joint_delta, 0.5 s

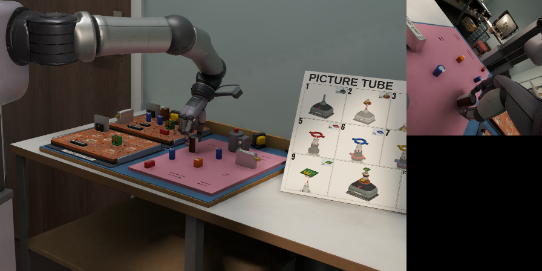R joints 94 44 51 54 128 98 19, 459 -331 55, 0 0 -100, -95 32 0, 21, tips 13 16 105, 13 63 105, 5 36 62, -8 34 55. Torso joints 743. Base. Camera -1088 -855 550, 91 29 -28, 31 -95 3

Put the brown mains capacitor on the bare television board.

R500500500500500500500479t500510500i500491500m500500500r500500500 B500500500
